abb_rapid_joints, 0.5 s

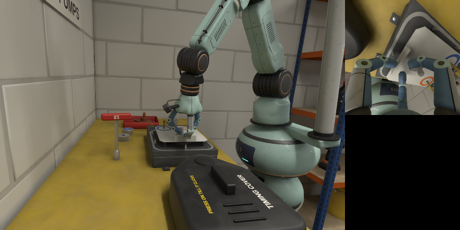R joints -23 20 118 -19 42 127, 380 115 957, -1 -19 -98, 1 -98 19, 26, tips 0 -21 133, 18 11 133, -18 10 133. Torso joints 296. Base. Camera 547 748 1161, -18 -96 -21, -98 17 5
MoveAbsJ [-22.7,20.4,117.7,-18.9,42.4,126.9], vmax, fine, tool0;
g_MoveTo 25.9;
Set_thumb [0.0,-21.1,132.7];
Set_index [18.1,10.6,132.6];
Set_middle [-17.9,10.3,132.6];
Set_torso [295.6];
Set_base [0.0,0.0,0.0];

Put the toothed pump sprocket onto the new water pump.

MoveAbsJ [-19.8,11.3,112.6,-12.8,54.4,117.1], vmax, fine, tool0;
g_MoveTo 26.7;
Set_thumb [0.0,-21.7,133.0];
Set_index [17.7,10.8,132.5];
Set_middle [-18.3,10.3,132.5];
Set_base [-0.1,0.0,0.0];
